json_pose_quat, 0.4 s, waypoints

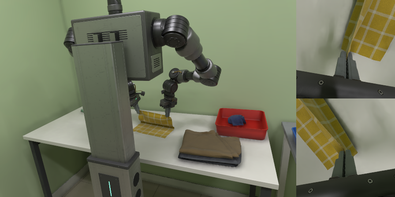R 425 -84 111, 10 17 -98, 86 -51 0, 2. L 452 145 106, 21 -18 -96, -97 3 -22, 2. Base. Camera -789 -499 636, 87 39 -30, 39 -92 -8
{"right": {"position": [0.425, -0.084, 0.111], "rotation": [0.050, -0.865, -0.490, -0.089], "gripper": 0.002}, "left": {"position": [0.452, 0.145, 0.106], "rotation": [0.015, -0.681, 0.719, -0.139], "gripper": 0.002}, "base": [0.000, 0.000, 0.000]}

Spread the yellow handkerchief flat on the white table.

{"right": {"position": [0.441, -0.086, 0.111], "rotation": [0.040, -0.787, -0.609, -0.092], "gripper": 0.004}, "left": {"position": [0.470, 0.144, 0.106], "rotation": [0.004, -0.683, 0.719, -0.128], "gripper": 0.000}}
